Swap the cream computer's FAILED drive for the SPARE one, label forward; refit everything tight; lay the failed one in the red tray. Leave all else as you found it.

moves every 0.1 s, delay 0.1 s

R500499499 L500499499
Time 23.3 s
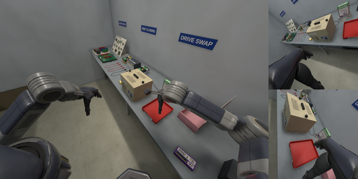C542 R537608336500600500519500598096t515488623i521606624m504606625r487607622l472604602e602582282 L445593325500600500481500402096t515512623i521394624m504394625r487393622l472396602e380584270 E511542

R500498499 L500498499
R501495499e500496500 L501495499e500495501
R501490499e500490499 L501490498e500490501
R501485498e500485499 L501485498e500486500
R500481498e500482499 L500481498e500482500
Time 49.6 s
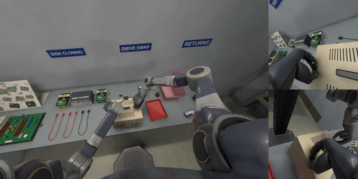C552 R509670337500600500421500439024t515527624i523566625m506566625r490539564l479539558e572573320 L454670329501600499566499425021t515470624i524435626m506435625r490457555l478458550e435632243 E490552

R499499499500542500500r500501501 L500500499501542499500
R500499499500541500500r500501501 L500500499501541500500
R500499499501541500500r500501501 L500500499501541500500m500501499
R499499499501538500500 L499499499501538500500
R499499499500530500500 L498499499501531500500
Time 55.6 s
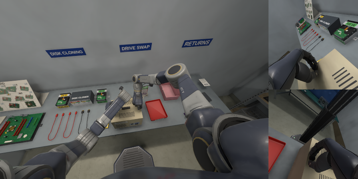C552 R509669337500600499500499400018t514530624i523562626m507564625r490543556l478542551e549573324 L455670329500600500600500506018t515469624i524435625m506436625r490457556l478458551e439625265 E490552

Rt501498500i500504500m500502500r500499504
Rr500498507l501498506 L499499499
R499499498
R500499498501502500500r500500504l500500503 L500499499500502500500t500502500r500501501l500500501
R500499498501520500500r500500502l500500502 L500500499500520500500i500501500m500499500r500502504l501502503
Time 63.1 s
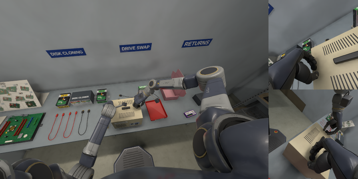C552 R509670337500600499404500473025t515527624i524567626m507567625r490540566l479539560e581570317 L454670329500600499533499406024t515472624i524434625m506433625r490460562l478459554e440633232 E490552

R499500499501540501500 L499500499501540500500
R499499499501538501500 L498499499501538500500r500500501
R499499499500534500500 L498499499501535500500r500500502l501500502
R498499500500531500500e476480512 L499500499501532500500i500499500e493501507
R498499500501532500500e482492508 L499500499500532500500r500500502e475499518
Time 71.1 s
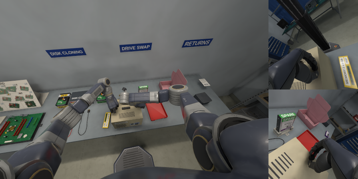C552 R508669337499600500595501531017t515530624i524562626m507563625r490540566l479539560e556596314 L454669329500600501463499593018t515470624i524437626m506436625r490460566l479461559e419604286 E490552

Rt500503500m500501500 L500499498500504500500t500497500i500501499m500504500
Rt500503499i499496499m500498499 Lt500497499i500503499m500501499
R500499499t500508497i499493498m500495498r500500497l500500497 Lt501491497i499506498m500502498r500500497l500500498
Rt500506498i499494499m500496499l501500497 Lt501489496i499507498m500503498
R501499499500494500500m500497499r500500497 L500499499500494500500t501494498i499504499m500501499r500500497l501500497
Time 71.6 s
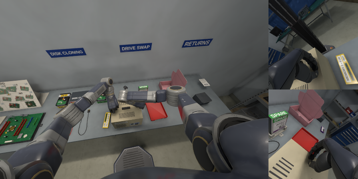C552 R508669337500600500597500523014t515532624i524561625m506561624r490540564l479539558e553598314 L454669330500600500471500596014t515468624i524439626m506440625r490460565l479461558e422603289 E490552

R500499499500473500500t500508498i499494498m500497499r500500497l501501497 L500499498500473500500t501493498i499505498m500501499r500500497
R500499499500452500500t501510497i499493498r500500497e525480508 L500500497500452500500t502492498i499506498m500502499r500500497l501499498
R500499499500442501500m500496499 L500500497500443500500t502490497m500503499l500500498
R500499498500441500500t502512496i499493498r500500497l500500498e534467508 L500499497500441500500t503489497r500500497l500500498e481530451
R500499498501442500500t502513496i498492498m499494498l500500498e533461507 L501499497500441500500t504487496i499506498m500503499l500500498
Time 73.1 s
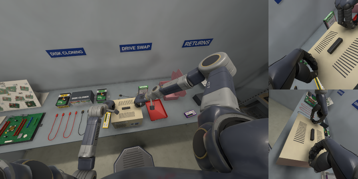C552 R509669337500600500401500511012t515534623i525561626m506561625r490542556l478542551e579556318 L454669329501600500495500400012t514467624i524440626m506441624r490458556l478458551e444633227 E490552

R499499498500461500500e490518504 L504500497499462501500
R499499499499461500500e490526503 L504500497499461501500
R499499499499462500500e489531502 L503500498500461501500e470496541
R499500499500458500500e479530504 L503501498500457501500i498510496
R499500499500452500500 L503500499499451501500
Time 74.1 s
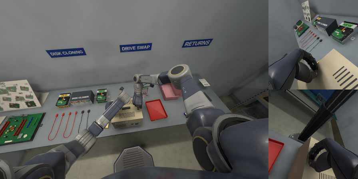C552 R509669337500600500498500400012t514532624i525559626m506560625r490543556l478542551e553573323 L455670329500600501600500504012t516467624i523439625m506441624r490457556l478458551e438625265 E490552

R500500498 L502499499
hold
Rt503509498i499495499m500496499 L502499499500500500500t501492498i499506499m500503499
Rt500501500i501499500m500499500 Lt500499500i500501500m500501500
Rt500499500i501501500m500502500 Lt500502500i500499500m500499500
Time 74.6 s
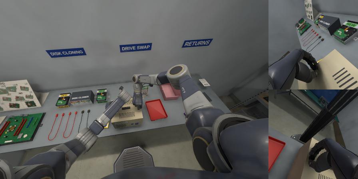C552 R509669337500600500501500400012t514532624i523559625m506559625r490543556l478542551e551574324 L455669329500600500600500506012t516467624i524439625m506441624r490457556l478458551e438625266 E490552

Rt500498500i500503500m500503500 Lt500503500i500498500m500497500
Rt501497500i500504500m500504500 Lt500504500i500497500m500496500
Rt501495500i500508500m500506500r500499502l500499501 Li500497500m500496500
Rt501495500i500506500m500506500r500497503l500498504 Li499497499
Rt501498500m500504500r500498506l501497504 Lm500498499
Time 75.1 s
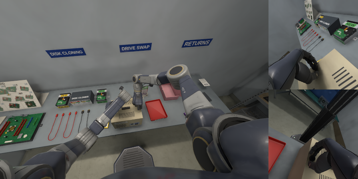C552 R509669337500600500500500400023t514527624i524565625m506566625r490542557l478541551e551574323 L455669329500600500600500506022t516472624i524434626m506436625r490457556l478458551e438625266 E490552

Rr500499504l501499505
Rr500500503 Lm500499500
R499497499r500500502l500500502 L499497499t500501500i501500500m500499501r500501502l500501501
R500491499r500500502l500500502 L500491499m500498501r500502506l501502505e505501499
R500486499r500500502 L501486500t499502500r500502505l500502504e518505493
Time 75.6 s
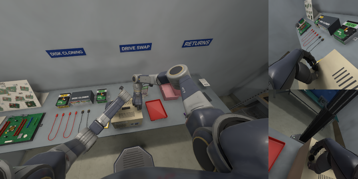C552 R508669337500600500500500400027t515526624i524568625m506568625r490541562l479539557e551574323 L454668329500600500600500506024t516473624i523433625m506434625r490458557l478459551e438625267 E490552

R500485499r500500502l500500502 L501485499r500501507l501502506e527507488
R501488498500511500500r500500502 L500489497500511500500r500501505e519508481
R501493498500533500500r500500502 L499495497500534500500l501500504e499512468
R501498498500549500500l501500501 L498499498500551500500r500500502l501500502
R500499498500554500500 L499500498501557500500l500500501
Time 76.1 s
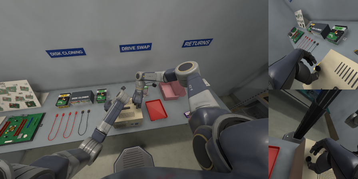C552 R509663337500600500467500405027t515526624i524568625m506568625r490541565l478539559e559569323 L454663329501600500596499472026t515474624i524433625m506432625r490460565l479461559e445629256 E490552

R500499498500553500500 L501499498501556500500
R500499499500550501500 L501499498501552500500
R500499499500547501500 L500500499501549500500
R500500499500545500500 L500500500501546499500
R499500499500543500500 L499500500501545499500
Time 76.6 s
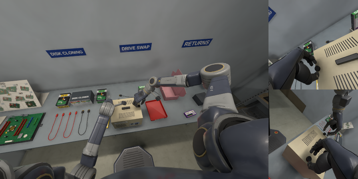C552 R509663337500600500404500472027t515526624i524568625m506568625r490541566l479539560e583566316 L454663329500600499529500404027t515474624i524433625m506432625r490460566l478461559e442633232 E490552

R499499499500538500500 L499499499501540500500
R499499499501529500500 L499499499501530500500
R499499499501522500500 L499500499500523500500
R499500499501519500500 L499500499500520500500
R499500499500519500500 L500499499500520499500
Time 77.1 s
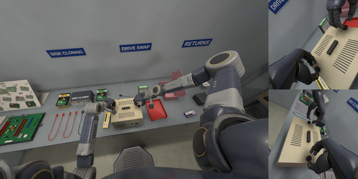C552 R509663337500600500405500531027t515526624i524568625m506568625r490541566l479539560e583554316 L454663329500600500469500405027t515474624i524433625m506432625r490460566l478461559e443633230 E490552

R499499499500519501500e484490506 L499499499500520500500
R499498500501524501500e487495505 L499500499500526500500
R499499499501531500500e489503505 L500500499500533500500
R500500499500536499500e499516502 L499499499500537500500
R500501499500542499500e510535499 L499500499500544500500
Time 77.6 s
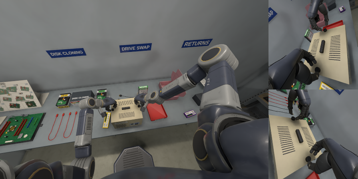C552 R508663337499600500430499572027t515526624i524568625m506568625r490541566l479539560e575550320 L454664329500600500427500432027t515474624i524433625m506432625r490460566l478461559e440633239 E490552

R501500499500550499500 L500500500500551500500
R501500499499554500500 L499499500500538500500
R499500499500555500500e475543504 L499499499500516499500
R499499499501556499500 L500499498
R498499498501556499500e466539500 L499499498500500500500
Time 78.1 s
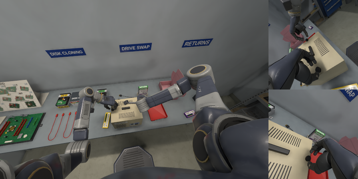C552 R508663336499600499519501598027t515526624i524568625m506568625r490541566l479539560e572571319 L454663329500600500401500486027t515474624i524433625m506432625r490460566l478461559e432629255 E490552

R499500499500556500500e465531499
R499500500500555500500e467522499 L500500499
R500499500500539499500
R500499500501516499500
R501500500501503500500
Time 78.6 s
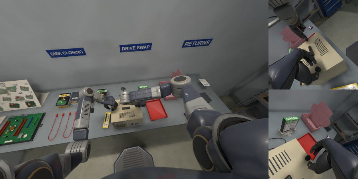C552 R508663336500600499587500550027t515526624i524568625m506568625r490541566l479539560e557586319 L454663329500600500401500486027t515474624i524433625m506432625r490460566l478461559e432629255 E490552

hold
hold
R500499499
hold
hold
R501496499 L501497499
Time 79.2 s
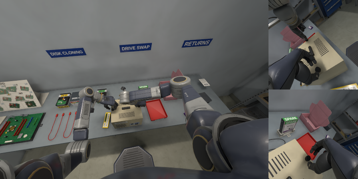C552 R508663337500600500588500547027t515526624i524568625m506568625r490541566l479539560e556586319 L454663329500600500401500485027t515474624i524433625m506432625r490460566l478461559e432629255 E490552

R504484498 L504490499
R507470496 L507482499
R509460496e514480505 L509476500
R510454496e513470507 L510472500
R511449495500498500500e512453509 L511469501
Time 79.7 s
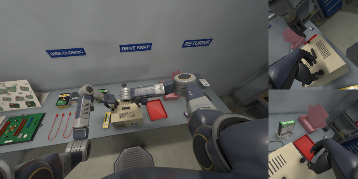C552 R511651336500600500588500548027t515526624i524568625m506568625r490541566l479539560e561581320 L456656329500600500401500485027t515474624i524433625m506432625r490460566l478461559e432628257 E490552

R512445495500493500500e511431508 L512467501
R513443494500485500500e515421500 L512464501
R514442493499476500500e525430489 L513463500
R515444493499469499500e537445479 L514462500
R515448493500465500500e549471473 L515462500
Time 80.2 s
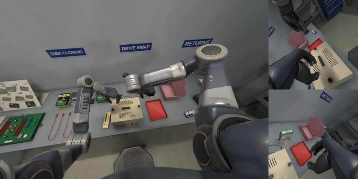C552 R517621333499600500575500566027t515526624i524568625m506568625r490541566l479539560e570547321 L463638330500600500401500485027t515474624i524433625m506432625r490460566l478461559e432625264 E490552

R515454493500461500500e562502468 L515462501
R516461494500458500500e565524462 L515463502e494484523
R516472495500457500500e563533454 L515466502e487481522
R514482495500456500500 L513468501e485480521
R512491494500457500500 L511472500500500500500e486480519
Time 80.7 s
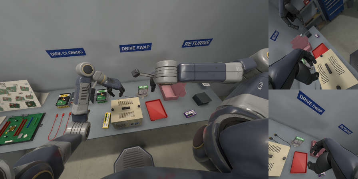C552 R525599330500600499510501600027t515526624i524568625m506568625r490541566l479539560e601547301 L471618332500600500401500486027t515474624i524433625m506432625r490460566l478461559e429617277 E490552

R511497494500458501500 L510476500e487481517
R511499495500459501500 L510481500e489483514
R511499496501461501500 L510486500e491485511
R510499496501463500500 L509492501e494489507
R509500496500465500500e500526492 L508497501e497493504
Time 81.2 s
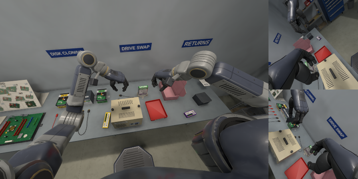C552 R532596328500600500437500577027t515526624i524568625m506568625r490541566l479539560e618562275 L477605332500600500401500486027t515474624i524433625m506432625r490460566l478461559e422607286 E490552

R508500496500469500500 L507499500e500496503
R506500496501475500500 L506500500
R503499496501485499500 L503500499
hold
hold
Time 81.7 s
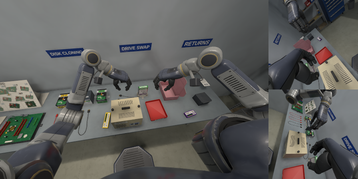C552 R536596326499600500407499538027t515526624i524568625m506568625r490541566l479539560e618572273 L481605333500600500401500486027t515474624i524433625m506432625r490460566l478461559e422605287 E490552

R499500498
R499500498500500500500
hold
hold
L498499498
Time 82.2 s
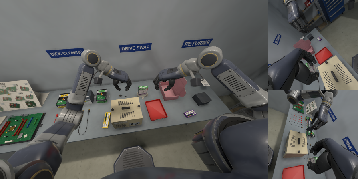C552 R536596326500600500407500537027t515526624i524568625m506568625r490541566l479539560e618572273 L481605333500600500401500486027t515474624i524433625m506432625r490460566l478461559e422605287 E490552

hold
hold
hold
R499500499 L499501499
R499504499e500503502 L499504499e500504501
R499509499e500509502 L499509498e500509501
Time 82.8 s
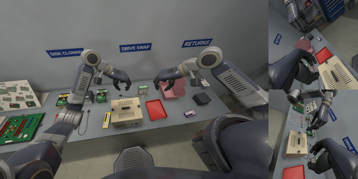C552 R536596326500600500407500537027t515526624i524568625m506568625r490541566l479539560e618572273 L481605333500600500401500486027t515474624i524433625m506432625r490460566l478461559e422605287 E490552

R499513499e500514502 L499513498e500514501
R499517499e499518502 L499518499e500518501
R499522498e499522501 L499522499e500521500
R499526498e499525500 L499526499e500523498
R499525498e499524500 L499525498e500523498
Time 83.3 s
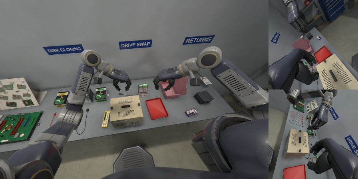C552 R536597326500600500407500537027t515526624i524568625m506568625r490541566l479539560e618572273 L481605333500600500401500486027t515474624i524433625m506432625r490460566l478461559e422605287 E490552

R500521498e500521501 L499521498e500521500
R500519498e500520502 L499519498e500520501
R499519499e499520503 L499519499e500520501
R499520499e499520503 L499520499e500520501
R499520499e499521502 L499521499e500521500
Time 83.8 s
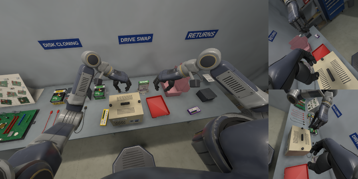C552 R537598326500600500407500537027t515526624i524568625m506568625r490541566l479539560e618573273 L481606333500600500401500486027t515474624i524433625m506432625r490460566l478461559e422606286 E490552

R499520499e499521502 L499521498e500521500
R499521498e499521502 L500521498e500521500
R499521498e500521501 L500521498e500521500
R499520498e499521502 L499520499e500520500
R499518499e499519502 L499518499e500519501
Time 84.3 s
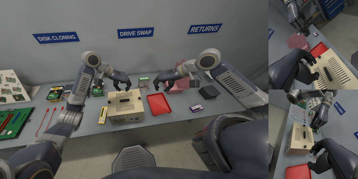C552 R536598326500600500407500537027t515526624i524568625m506568625r490541566l479539560e618573272 L481607333500600500401500486027t515474624i524433625m506432625r490460566l478461559e422606286 E490552

R499518499e500518502 L499518499e500519501
R499519499e500520502 L499519499e500520501
R499521498e499522501 L499521498e500521500
R499520498e499521501 L499520498e500520500
R500519499e500519502 L499519499e500519501
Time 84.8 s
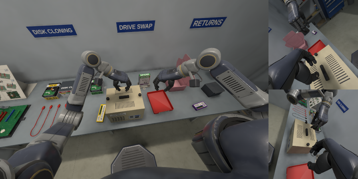C552 R536598326500600500407500537027t515526624i524568625m506568625r490541566l479539560e618573273 L481606333500600500401500486027t515474624i524433625m506432625r490460566l478461559e422606286 E490552

R500518499e500519502 L499518499e500519501
R499516499e500518503 L500517499e501518502
R499512499e500515503 L500513499e500515503
R499508498e500509503 L499507498e500510502
R499503498 L499502498
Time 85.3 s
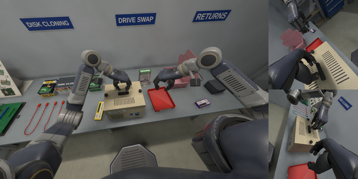C552 R537596326500600500407499537027t515526624i524568625m506568625r490541566l479539560e618572273 L481605333500600500401500486027t515474624i524433625m506432625r490460566l478461559e422605287 E490552

hold
hold
hold
hold
Lt500502501i500497501m500501500
Lt500510502i499487503m499509494
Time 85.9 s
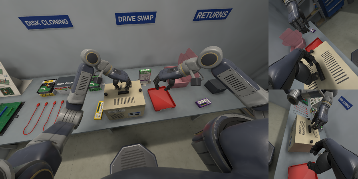C552 R536596326500600500407500537027t515526624i524568625m506568625r490541566l479539560e618571273 L481605333500600500401500486027t515474624i524433625m506432625r490460566l478461559e422605287 E490552

Lt500523502i497474502m499519477
Lt500532499i493468498m500523458
L499500499t500529497i494474496m500514463
Lm501505473
Li497495498
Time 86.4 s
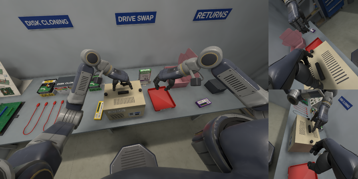C552 R536596326500600500407500537027t515526624i524568625m506568625r490541566l479539560e618571273 L481605333500600500401500486066t515508624i518397625m505456583r490460566l478461559e422605287 E490552

hold
Lt501500500i498501500m500500498
L499504498t500491501i499508501
L499510499t500489502i499511502m500500499
L499514499t500492501
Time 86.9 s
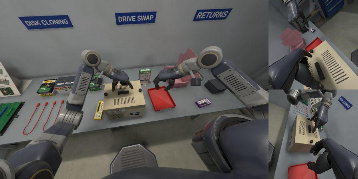C552 R536596326500600500407500537027t515526624i524568625m506568625r490541566l479539560e618571273 L481606333500600500401500486064t515507624i515399625m506457575r490460566l478461559e422606287 E490552

L499514499t500499500i500503500
L499512499t500495501i500506501m500500499
L499510499t500498500i501501500m500499500
L499509499t500494501i501506501m500500499
L499508499t500500499i500498499m500500501
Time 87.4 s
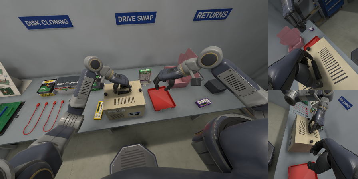C552 R536596326500600500407500537027t515526624i524568625m506568625r490541566l479539560e618571273 L481613333500600500401500486053t515500625i515408626m506456574r490460566l478461559e422609283 E490552

L499505499t500496500i500505500m500500499
Lt500502499i500497499m500500501
Li500497500
Lt500497500i500504500
Lt500495500
Li500505500
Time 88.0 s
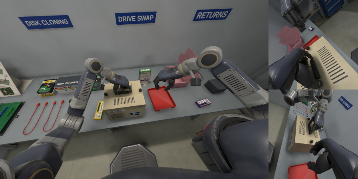C552 R536596326500600500407500537027t515526624i524568625m506568625r490541566l479539560e618571273 L481615333500600500401500486051t515498624i515408625m506456575r490460566l478461559e422610282 E490552

Lt500495500i500505500
Lt500495500i500505500
Li500506500
Lt500497500i500504500m500500499
Lt500490500i500510500m500500497r500500499l501499499
Lt500483500i501517500r500500497l501500497
Lt501482499i502519499m500500497l501499497
L499501499t501481499i502519499m500500497r500500497
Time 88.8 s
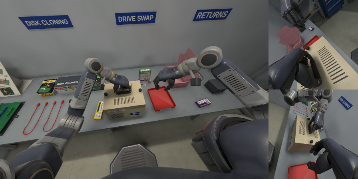C552 R536596326500600500407500537027t515526624i524568625m506568625r490541566l479539560e618571273 L481615333500600500401500486043t515493625i515413625m506456572r490460564l479461558e422610282 E490552

Lm500500497r500500497l501500498
Lm500500497l500500498
Lm500500497r500500497l500500498
hold
Lt501477498i502524498m500500497r500499497l500499498
Lt502468495i503532495m500500497l500499498
Lt502467495i503533495r500499498l500499498
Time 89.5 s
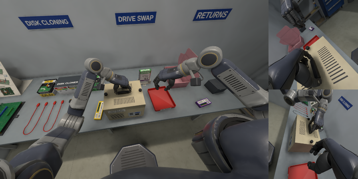C552 R536596326500600500407500537027t515526624i524568625m506568625r490541566l479539560e618571273 L481615333500600500401500485043t515493625i515414625m506456567r490460559l479460554e422610282 E490552

L499499499i503533494m500499498r500499498l500499498
L499496498m500499498
L500494498
L500492499t502467494r500498499
L499491499
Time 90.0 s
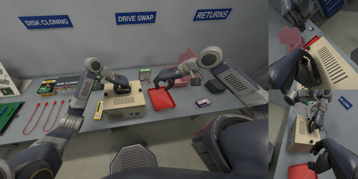C552 R536596326500600500407500537027t515526624i524568625m506568625r490541566l479539560e618571273 L481614333500600500401500485043t515493625i516414625m506455563r490458556l478458551e422610282 E490552

L499492498
L499493498
hold
L500498499
hold
